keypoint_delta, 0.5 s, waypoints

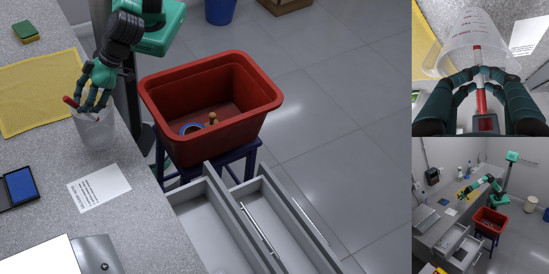R -283 853 801, -47 83 -28, 43 -6 -90, 0, tips 18 -8 146, 18 6 146, -18 14 147, -18 -15 147. Camera 1911, 4 77 64, 100 -5 0

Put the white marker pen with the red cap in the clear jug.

R499511500501501501501501501t500502499i500497499m500494498r500506498
